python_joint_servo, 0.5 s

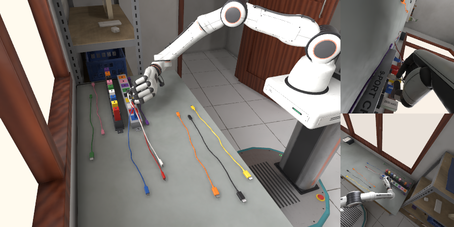R joints 39 70 65 -66 -95 -1, 797 -250 69, 94 14 -30, -12 99 8, 0, tips 24 52 154, 26 82 156, 9 62 101, -14 57 90, -30 55 81. Torso joints 566. Base. Camera 881 637 651, -25 -76 -61, -95 31 0
arm.servo_j([0.681, 1.219, 1.129, -1.156, -1.649, -0.017])
arm.gripper.move(0.000)
arm.move_thumb(0.024, 0.052, 0.154)
arm.move_index(0.026, 0.082, 0.156)
arm.move_middle(0.009, 0.062, 0.101)
arm.move_ring(-0.014, 0.057, 0.090)
arm.move_little(-0.030, 0.055, 0.081)
torso.move(0.566)
base.move(0.000, 0.000, 0.000)

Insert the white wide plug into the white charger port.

arm.servo_j([0.686, 1.206, 1.153, -1.152, -1.656, -0.029])
arm.gripper.move(0.002)
arm.move_thumb(0.025, 0.049, 0.154)
arm.move_index(0.025, 0.084, 0.157)
arm.move_middle(0.009, 0.062, 0.106)
arm.move_ring(-0.014, 0.057, 0.094)
arm.move_little(-0.030, 0.055, 0.085)
